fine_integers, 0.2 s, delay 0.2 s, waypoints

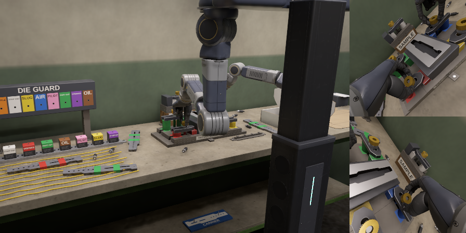R 559 -119 113, 0 1 -100, 88 48 0, 23, tips 14 28 124, 24 65 125, 6 66 125, -9 40 60, -20 40 55. L 455 107 92, -1 0 -100, -98 22 1, 23, tips 15 -28 124, 25 -66 126, 6 -66 125, -10 -40 61, -21 -40 55. Base. Camera -778 804 518, 85 -45 -27, -46 -89 1
55881,-11868,11255,-15961,-26993,-43,2305,1430,2750,12392,2450,6476,12529,589,6634,12544,-932,3988,6047,-2048,3963,5461,45473,10678,9190,19621,-24467,-71,2291,1542,-2837,12422,2477,-6645,12562,641,-6612,12468,-953,-4017,6070,-2088,-4024,5463,0,0,0

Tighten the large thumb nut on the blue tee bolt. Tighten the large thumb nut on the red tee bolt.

55936,-11733,11283,-25040,-18929,95,859,1661,4634,11829,2250,5726,12278,558,5527,12123,-948,4089,5701,-2060,3964,5228,45462,10684,9257,8212,-30248,-41,870,1699,-4905,11745,2246,-5299,12174,615,-5665,12107,-954,-4069,5807,-2079,-4052,5185,7,23,1
